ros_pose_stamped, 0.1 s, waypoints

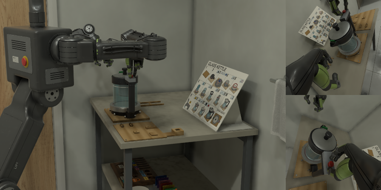R 486 -58 231, 0 4 -100, 84 54 2, 25, tips 16 29 123, 24 68 125, 6 70 125, -10 42 60, -22 40 55. L 556 249 220, -1 2 -100, -37 93 2, 20, tips 17 -23 106, 17 -72 107, 6 -44 74, -10 -40 66, -21 -39 60. Base. Camera -842 -1546 623, 67 71 -24, 73 -69 0
right_pose: {position: {x: 0.4864, y: -0.0577, z: 0.2314}, orientation: {x: -0.478, y: -0.878, z: -0.019, w: 0.011}}
right_gripper: {position: 0.0250}
right_thumb: {thumb_x: 0.0158, thumb_y: 0.0286, thumb_z: 0.1233}
right_index: {index_x: 0.0240, index_y: 0.0676, index_z: 0.1254}
right_middle: {middle_x: 0.0058, middle_y: 0.0697, middle_z: 0.1250}
right_ring: {ring_x: -0.0102, ring_y: 0.0415, ring_z: 0.0599}
right_little: {little_x: -0.0217, little_y: 0.0396, little_z: 0.0547}
left_pose: {position: {x: 0.5557, y: 0.2494, z: 0.2200}, orientation: {x: 0.189, y: -0.982, z: -0.009, w: 0.004}}
left_gripper: {position: 0.0203}
left_thumb: {thumb_x: 0.0169, thumb_y: -0.0225, thumb_z: 0.1060}
left_index: {index_x: 0.0169, index_y: -0.0720, index_z: 0.1074}
left_middle: {middle_x: 0.0061, middle_y: -0.0437, middle_z: 0.0741}
left_ring: {ring_x: -0.0097, ring_y: -0.0401, ring_z: 0.0659}
left_little: {little_x: -0.0210, little_y: -0.0387, little_z: 0.0598}
base: {forward: 0.0000, left: 0.0000, turn_left: 0.000}

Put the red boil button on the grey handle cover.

right_pose: {position: {x: 0.4854, y: -0.0579, z: 0.2302}, orientation: {x: -0.478, y: -0.878, z: -0.017, w: 0.010}}
right_gripper: {position: 0.0337}
right_thumb: {thumb_x: 0.0150, thumb_y: 0.0214, thumb_z: 0.1243}
right_index: {index_x: 0.0232, index_y: 0.0684, index_z: 0.1254}
right_middle: {middle_x: 0.0067, middle_y: 0.0716, middle_z: 0.1249}
right_ring: {ring_x: -0.0102, ring_y: 0.0416, ring_z: 0.0623}
right_little: {little_x: -0.0211, little_y: 0.0394, little_z: 0.0562}
left_pose: {position: {x: 0.5554, y: 0.2486, z: 0.2204}, orientation: {x: 0.190, y: -0.982, z: -0.009, w: 0.004}}
left_gripper: {position: 0.0204}
left_thumb: {thumb_x: 0.0170, thumb_y: -0.0225, thumb_z: 0.1060}
left_index: {index_x: 0.0173, index_y: -0.0723, index_z: 0.1080}
left_middle: {middle_x: 0.0061, middle_y: -0.0437, middle_z: 0.0742}
left_ring: {ring_x: -0.0097, ring_y: -0.0401, ring_z: 0.0658}
left_little: {little_x: -0.0207, little_y: -0.0386, little_z: 0.0598}
base: {forward: -0.0001, left: 0.0000, turn_left: 0.000}
